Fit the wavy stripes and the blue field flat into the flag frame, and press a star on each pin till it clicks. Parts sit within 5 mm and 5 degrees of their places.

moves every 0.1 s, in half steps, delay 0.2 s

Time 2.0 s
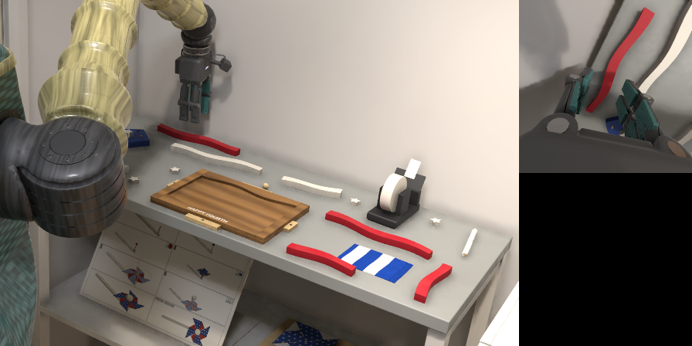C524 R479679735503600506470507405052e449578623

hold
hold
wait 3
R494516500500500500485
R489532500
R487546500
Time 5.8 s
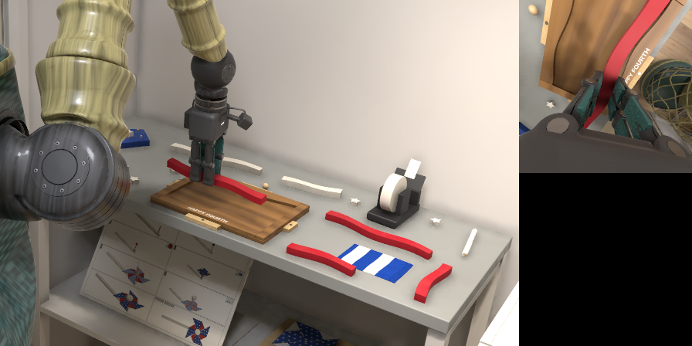C524 R493678642499600507465506406021e458520582

R500522496
R499510498
hold
R500500500
hold
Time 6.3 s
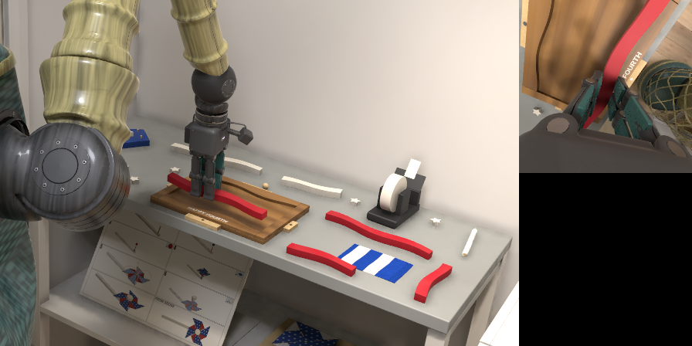C524 R494684637499600506465505406021e462521584

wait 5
R499514503499502503500
R498530505498504505500
R500530504
R500520500
R499506496
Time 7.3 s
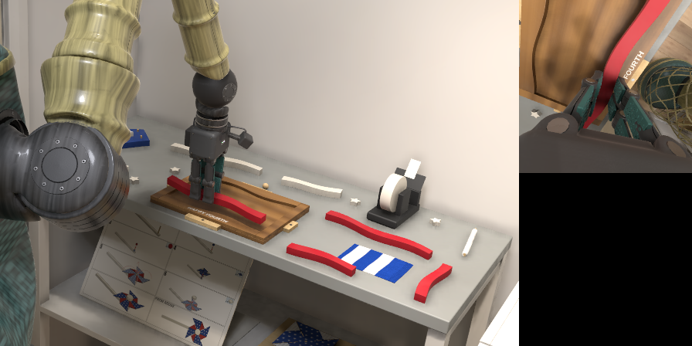C524 R494687637497600505464504407021e465524586

R500502496
R501504497499500496500
R499510496496500495500
R495508498
R495508498499500498510
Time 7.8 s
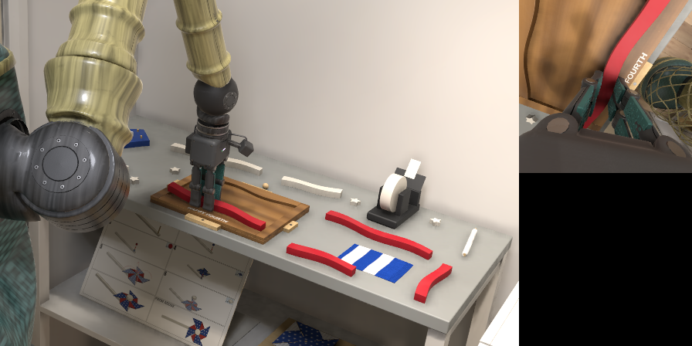C524 R494690637498600505463504407021e466525588

R499508498500500500508
hold
hold
hold
hold
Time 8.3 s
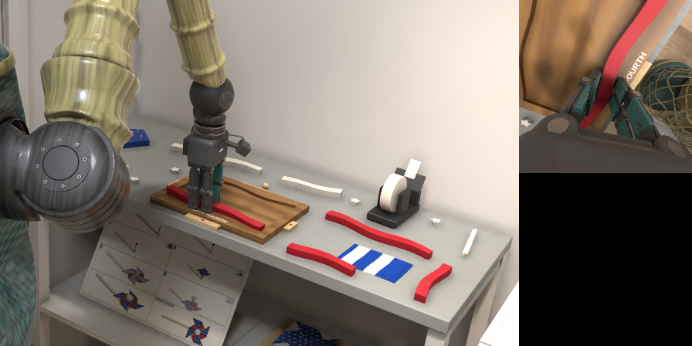C524 R494691637500600503464503407028e462526590

R500500500
R501494502502500499471
R500492500
hold
hold
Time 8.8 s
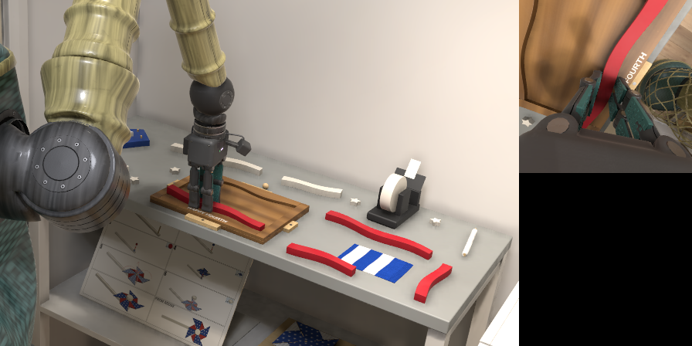C524 R494690637500600503464503407024e462526589

hold
R502498499
R503498497
R502500495
R501502497499500498500
R497504499497500497500
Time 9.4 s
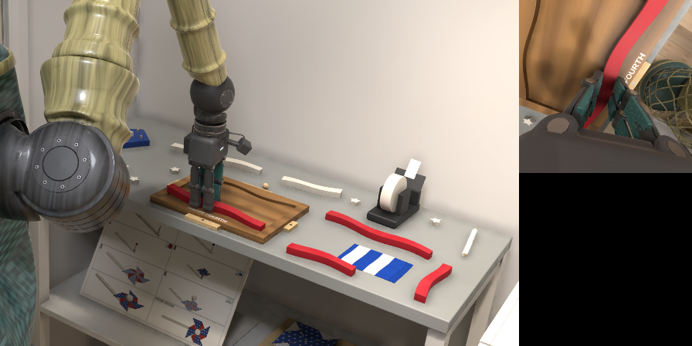C524 R494690636500600504464503407021e462525589

R496504500497500497510
R497504497499500498508
R499502498
hold
hold
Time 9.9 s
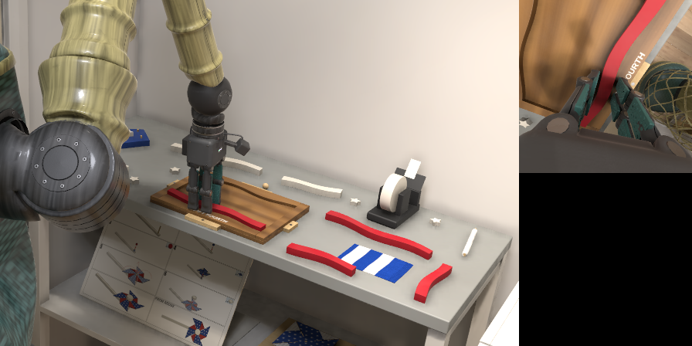C524 R494691636502600502464503407030e460526590

hold
hold
hold
hold
hold
hold
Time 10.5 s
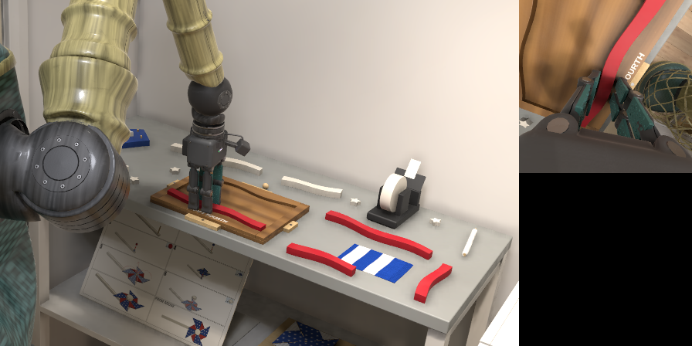C524 R494691636502600503464503407029e460526590

R500486500
R500468504
R501450525500498500500
R504444550498496501529
R509464586498494501500
R513488615498492501500
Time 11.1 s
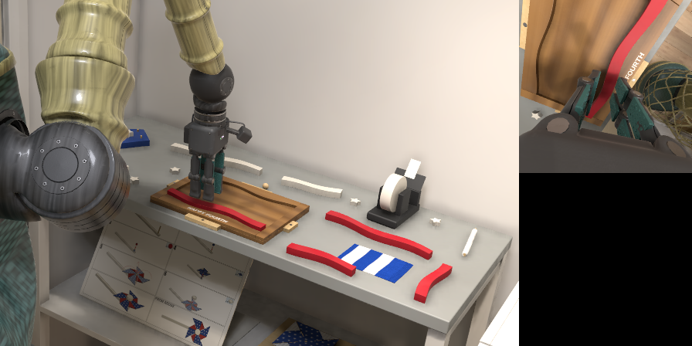C524 R494683639501600503465503406029e457524587

R516500633498492501500
R516500639500492500500
R516500639500490500500
R515500637500490500500
R517502630501492502500
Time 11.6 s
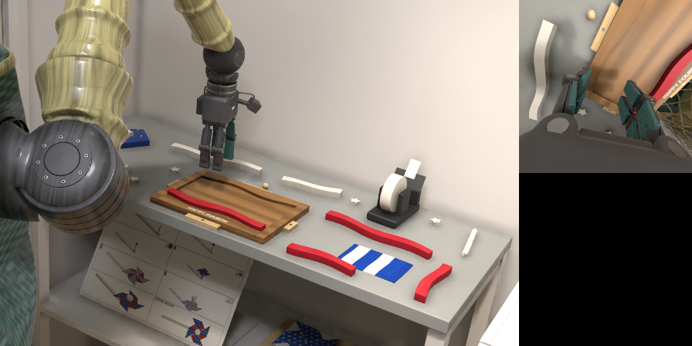C524 R498680672501600500472501404058e453534598

R514504617501492502500
R510506584
R506510549
R502516523504498499500
R500520506
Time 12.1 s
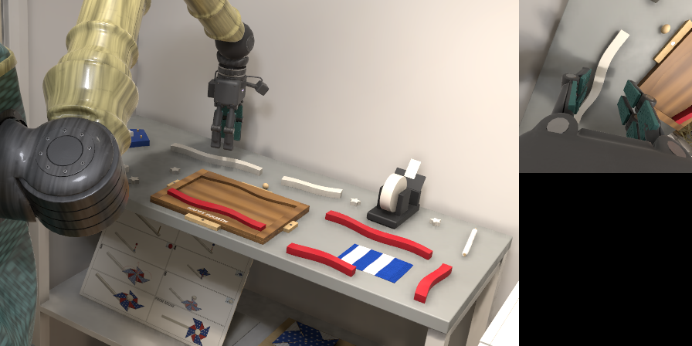C524 R501681701499600499478499402058e458553611

R500514500
hold
hold
R499500498
hold
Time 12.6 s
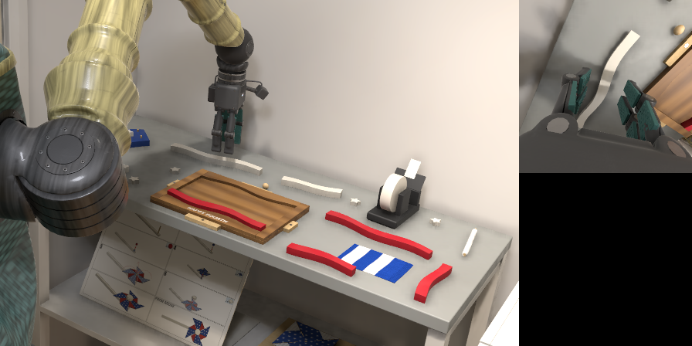C524 R501684702500600500479500402058e459557614

hold
hold
hold
hold
R500514500500500500479
R500530500
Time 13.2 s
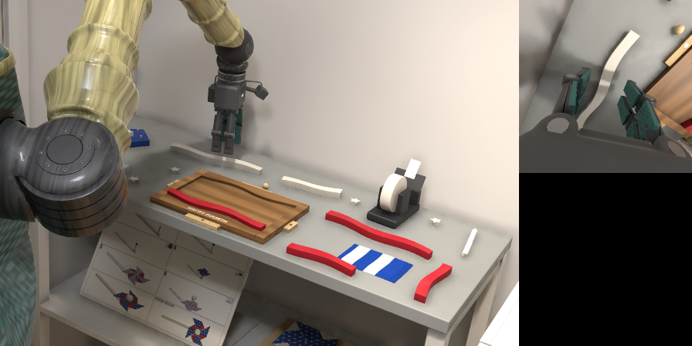C524 R501684702500600500479500402058e459557613

R498538501
R498536501
R500524500500500500500
R500512500500500500463
hold
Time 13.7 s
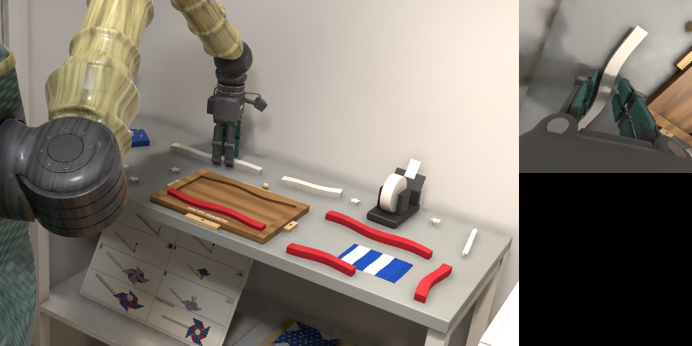C524 R501691702500600500479500402037e460561616

R497502499
hold
R499498498
R500488500
R499474498500498500500
R498448490500486500500
